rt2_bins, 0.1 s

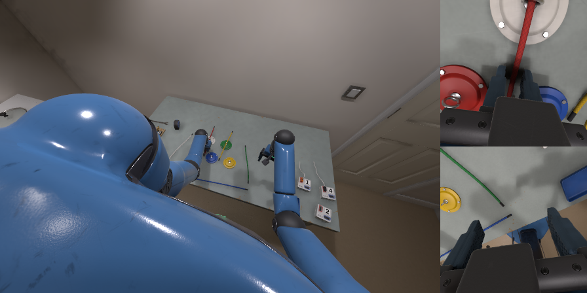R 531 37 235, 0 0 -100, 0 -100 0, 94. L 505 468 16, 16 6 -99, 38 -92 0, 24. Camera 88 41 938, 45 32 -83, 58 -81 0

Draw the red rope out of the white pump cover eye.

0 128 128 128 128 128 128 0 128 128 128 128 128 128 255
